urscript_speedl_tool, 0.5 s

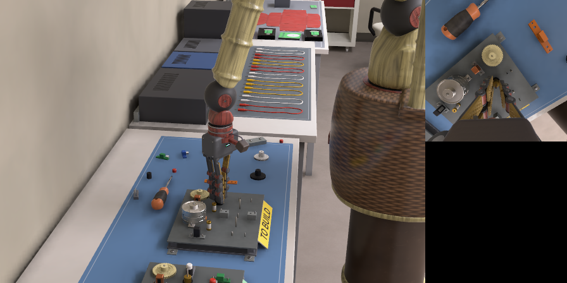R 20 790 1441, 0 100 0, 69 0 73, 14. Base. Camera 847, 0 41 91, 100 0 0

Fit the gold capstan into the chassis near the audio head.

speedl(in_tool([0.000, -0.001, 0.008, 0.00, 0.00, 0.00]), a=5)
rq_move(239)
set_base([0.000, 0.000, 0.000])
